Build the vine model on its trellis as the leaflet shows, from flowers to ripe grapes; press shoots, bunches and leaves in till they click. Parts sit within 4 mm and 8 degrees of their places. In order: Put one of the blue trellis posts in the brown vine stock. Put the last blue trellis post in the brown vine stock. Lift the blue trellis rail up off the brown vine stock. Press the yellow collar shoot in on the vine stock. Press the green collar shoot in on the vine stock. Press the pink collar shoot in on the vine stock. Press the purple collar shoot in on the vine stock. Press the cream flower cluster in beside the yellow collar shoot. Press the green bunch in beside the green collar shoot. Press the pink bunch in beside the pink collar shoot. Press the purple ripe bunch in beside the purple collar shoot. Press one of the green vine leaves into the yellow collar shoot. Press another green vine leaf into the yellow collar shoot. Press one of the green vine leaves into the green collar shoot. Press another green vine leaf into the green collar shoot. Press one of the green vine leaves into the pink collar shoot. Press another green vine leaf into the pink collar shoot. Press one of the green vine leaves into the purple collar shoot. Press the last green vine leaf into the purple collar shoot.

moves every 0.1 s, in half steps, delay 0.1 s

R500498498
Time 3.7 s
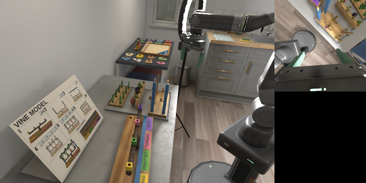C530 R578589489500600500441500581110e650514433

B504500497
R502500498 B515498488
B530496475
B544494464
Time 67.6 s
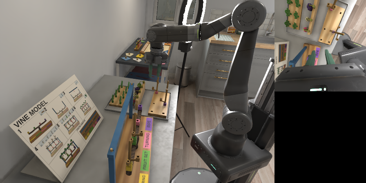C530 R528604476500600499599500510032e599516422

R534520622502580500500
R532520622502582500500
R534518622502580500500
R531518617502576500500
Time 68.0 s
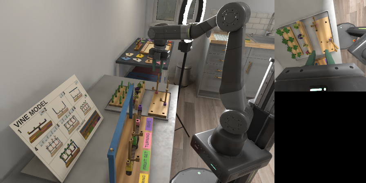C530 R536608502500600499588500452032e592519433

R529520605502568500500
R521530580502554500500
R515540554502536500500
R506538527502518500500
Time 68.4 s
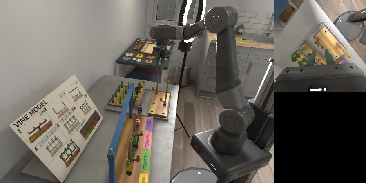C530 R541615523500600499556500417032e586525449

R504530510502506500500
R500516500500502500500
R500506498
hold
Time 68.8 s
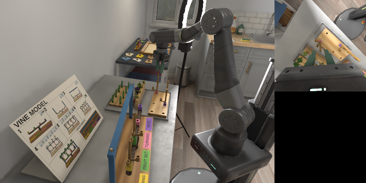C530 R542620525500600499553500415032e585526451

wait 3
R500498498
R499498496
hold
hold
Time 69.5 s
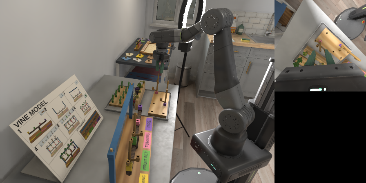C530 R542620525500600499553500415032e585526451

hold
R500508498
R500520498
R500536498
R502544498
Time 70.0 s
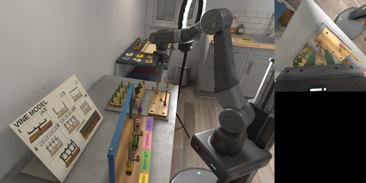C530 R541622525500600499553500415032e585527451

R502536498
R502520498
R502508498
R500502498
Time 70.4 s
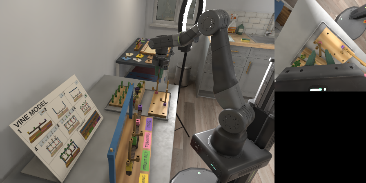C530 R542629525500600499553500415032e583528453

hold
R500498498502500500468
hold
hold
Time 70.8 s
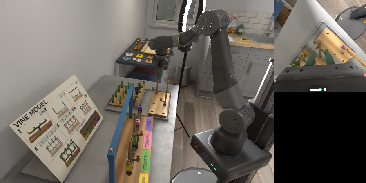C530 R541630525500600500553500415032e583528453

hold
hold
R502500498
hold
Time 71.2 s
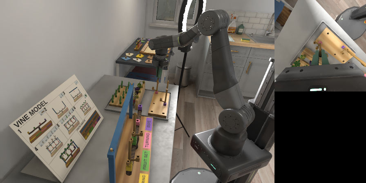C530 R541630524500600500553500415008e583528453

hold
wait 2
R502488498
R502472498
R500456498
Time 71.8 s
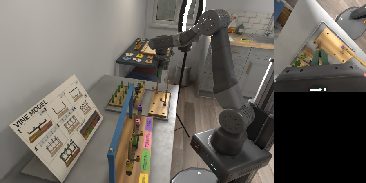C530 R541627524500600500553500415008e584527452

R499448496500498500500
R498436486500488500500
R493428471500476500500
R485436446500458500500
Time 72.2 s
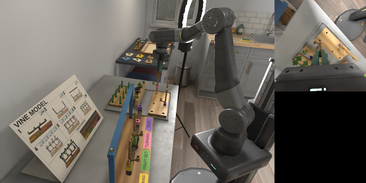C530 R541616523500600500558500419008e586525449

R478452425500440500500
R474460413500430500500
R471460407498424500500
R470458406498422500500
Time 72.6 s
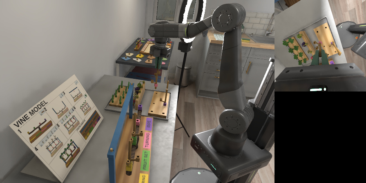C530 R535605504500600500591500459008e592520435

R472458405500422500500
R472458405500422500500
R472458403498422500500
R470462406498424500500
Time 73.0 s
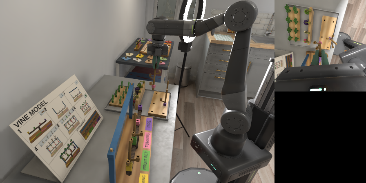C530 R530597487500600500600500508008e596517427

R472466405500424500500
R472470405500422500500
R472474403500422500500
R470480406498422500500
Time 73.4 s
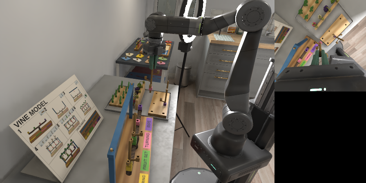C530 R522590464500600501574500567008e602515419

R472482405498422500500
R472486405500422500500
R472490405500422500500
R472490405500424500500
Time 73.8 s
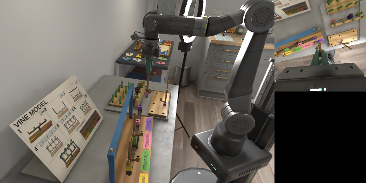C530 R517587447500600501532499595008e603515416

R470490406498424500500
R470492406498422500500
R473492409500424500500
R476494417500432500500
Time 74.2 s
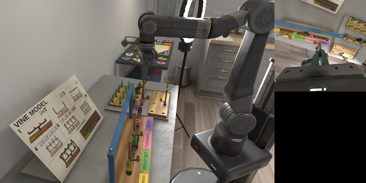C530 R511585427500600500476500597008e602515413

R481498430498442500500
R486518450498458500500
R491536467500474500500
R495538485500486500500
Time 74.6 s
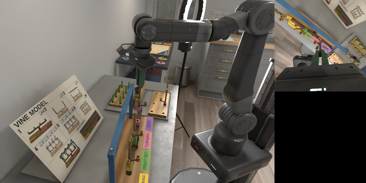C530 R506589413500600500440500580008e598516410

R501528496
R504514499
R502504500
hold
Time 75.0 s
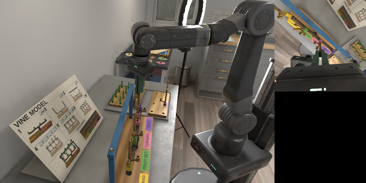C530 R506593412500600500438500579008e597516409

hold
hold
hold
R502500502
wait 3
R502504500
R502508500
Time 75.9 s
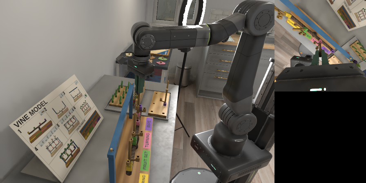C530 R506593413500600500438500579008e597516409

R502508500
R502508500
R502508500
R502508500
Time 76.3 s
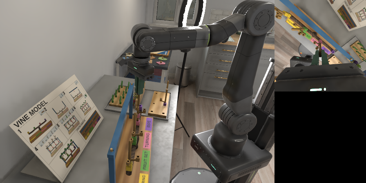C530 R506595413500600500438500579008e596516409

hold
hold
hold
R502508500
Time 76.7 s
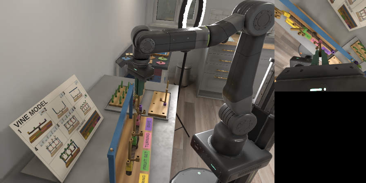C530 R506596413500600500438500579008e596516409

R502518500
R502522500
R502518500
R502510500
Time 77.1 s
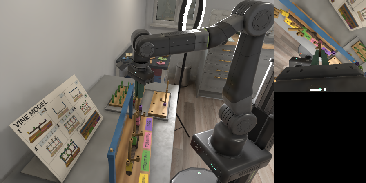C530 R506599413500600500438500579008e595516409

hold
hold
R502500500
R502496500
hold
hold
R502500500
R502504500500500500524
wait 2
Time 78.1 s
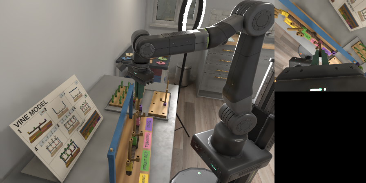C530 R506600413500600500438500579008e595516409

hold
hold
hold
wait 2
R502480500
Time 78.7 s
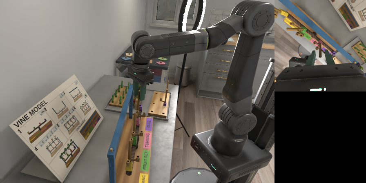C530 R506600413500600500438500579032e595516409

R502460500
R505438503500498500500
R510428513500494500500
R524450535500480500500
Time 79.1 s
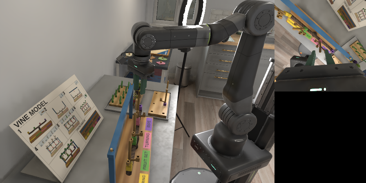C530 R507591413500600500437500578032e597516409

R538484561500466500500
R553514589500452500500
R564528609500442500500
R570534618500436500500
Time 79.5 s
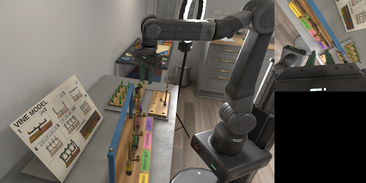C530 R515589428500600499418500557032e604515412

R572536620502434500500
R572536620502434500500
R572536620502434500500
R572536620502434500500
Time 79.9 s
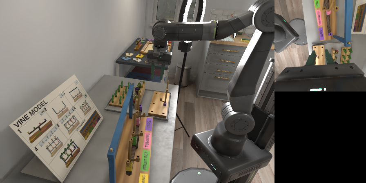C530 R532597456500600499400500507032e611514415

R570536618504434499500
R568534617504436499500
R564536609502440500500
R553544587502452500500
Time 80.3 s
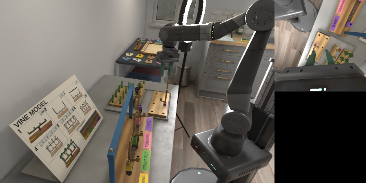C530 R545604478500600499406500466032e609514418

R536550559502466500500
R519544529502482500500
R506534511502494500500
R502518500
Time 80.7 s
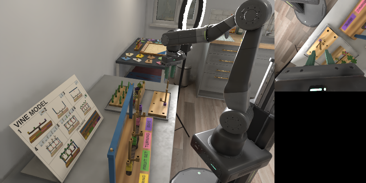C530 R552613489500600499415499447032e605515424

hold
hold
R500498498
hold
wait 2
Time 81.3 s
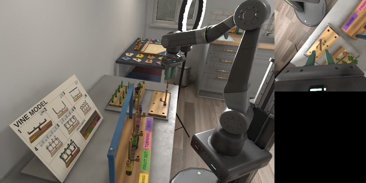C530 R552615489500600500415500447032e604515425

R499500496
hold
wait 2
R502508498
R502522498
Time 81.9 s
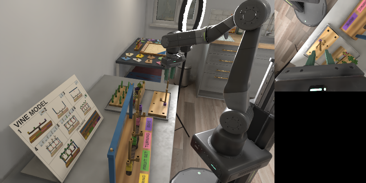C530 R551615489500600500415500447032e604515425

R500536498
R500542498
R500534498
R502522498
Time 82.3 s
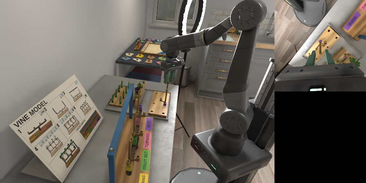C530 R551623489500600500415500447032e601516427

R502510498
hold
hold
R500498498500500500468
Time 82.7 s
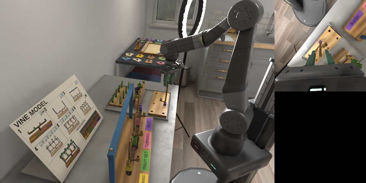C530 R551625489500600500415500447032e600516428

hold
hold
hold
hold
hold
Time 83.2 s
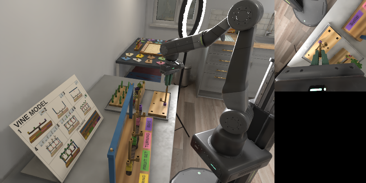C530 R551625489500600500415500447008e600516428

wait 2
R502486498
R502472498
R502456498
R500448498500502500500
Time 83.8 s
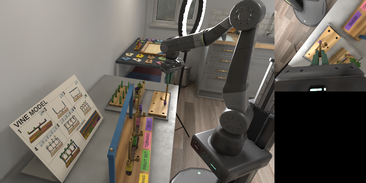C530 R551621489500600500415500447008e601516427

R495438493500512500500
R487434484500526500500
R479446473500546500500
R472464464500564500500
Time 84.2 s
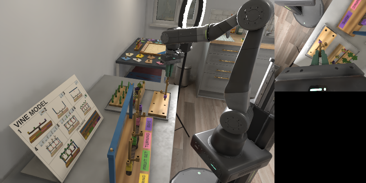C530 R549607486500600500407500464008e607515422

R465472459500574500500
R462472455500578500500
R462472455500578500500
R462474455498580500500
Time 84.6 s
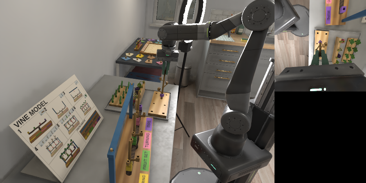C530 R542602478500600501401500512008e607514420

R462474455498580500500
R462472455500580500500
R464472455500580500500
R465472457500580502500
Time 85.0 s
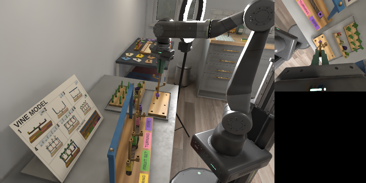C530 R533595468500600500429500571008e607514418

R463474457498580502500
R462472455498580500500
R462472455500580500500
R465472457500580500500
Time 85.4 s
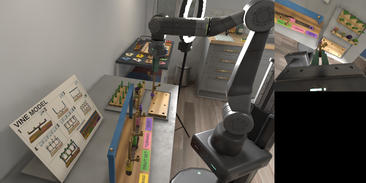C530 R525590459500600500481500598008e605514417

R465472457498580500500
R465474457498580500500
R462474455500580500500
R463474457500578500500
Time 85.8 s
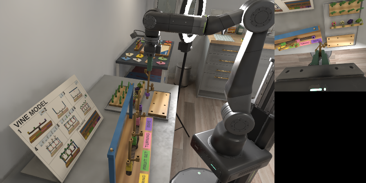C530 R517584450500600500538500592008e602515416

R467476461500570502500
R474484468500560502500
R484506474498544500500
R487528484498530500500
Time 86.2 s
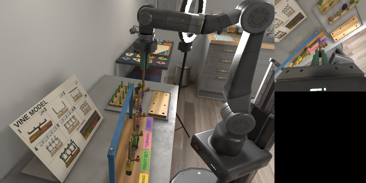C530 R511582443500600500574500567008e599516415

R494536491500516500500
R499528496
R502516500
hold
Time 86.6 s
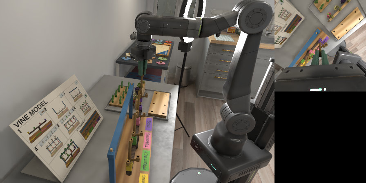C530 R510587442500600500579500562008e597516415

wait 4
R504498499
hold
R504498499
hold
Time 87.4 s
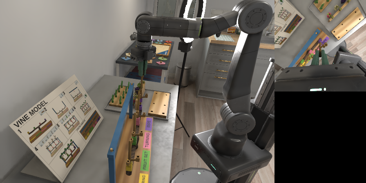C530 R510588442500600500579500562008e597516415

hold
R502504500
R500508500
R500510500
R502508500
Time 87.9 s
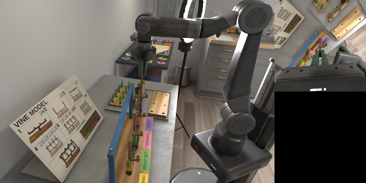C530 R510589442500600500579500562008e597516415

R502506500
R502506500
hold
hold
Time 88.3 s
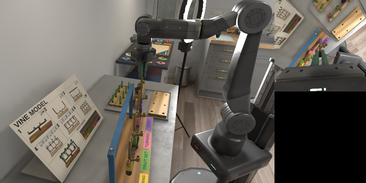C530 R510591443500600500579500562008e597516415

hold
R502508498
R502518500
R502522500
